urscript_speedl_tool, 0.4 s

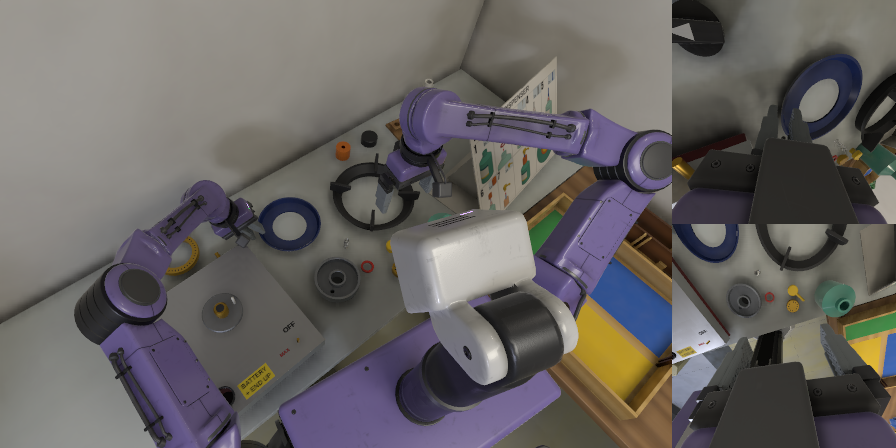R 165 648 459, 0 100 0, 87 0 49, 94. L -163 910 518, 39 90 19, 81 -43 39, 18. Base. Camera 950, 4 86 51, 100 -5 0

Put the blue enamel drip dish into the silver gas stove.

speedl(in_tool([0.000, 0.000, 0.000, 0.00, 0.00, 0.00]), a=5) # right
rq_move(0) # right
speedl(in_tool([-0.001, 0.001, 0.037, 0.00, 0.00, 0.00]), a=5) # left
rq_move(205) # left
set_base([0.000, 0.000, 0.000])
